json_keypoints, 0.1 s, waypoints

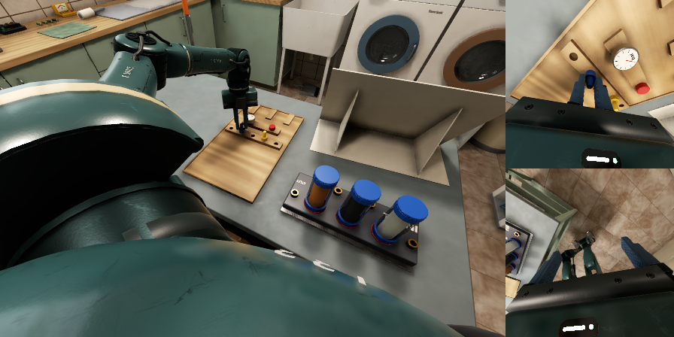R 327 -336 294, 1 -1 -100, -38 -92 1, 110. L 442 546 49, -10 -17 -98, 86 -51 0, 18. Base. Head 50 49. Camera 80 59 519, 42 50 -76, 76 -65 0
{"right": {"points": [325.5, -334.3, 414.4, 351.7, -275.6, 294.0, 301.9, -395.7, 294.8]}, "left": {"points": [454.7, 566.5, 166.8, 458.5, 536.6, 49.2, 426.2, 555.9, 49.2]}, "base": [0.0, 0.0, 0.000], "head": [0.865, 0.859]}

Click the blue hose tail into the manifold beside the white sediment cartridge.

{"right": {"points": [325.9, -334.2, 414.1, 352.1, -275.6, 293.7, 302.3, -395.6, 294.5]}, "left": {"points": [454.9, 566.0, 167.3, 451.0, 540.8, 49.6, 433.9, 551.2, 49.6]}, "base": [0.4, -0.2, 0.000], "head": [0.863, 0.859]}
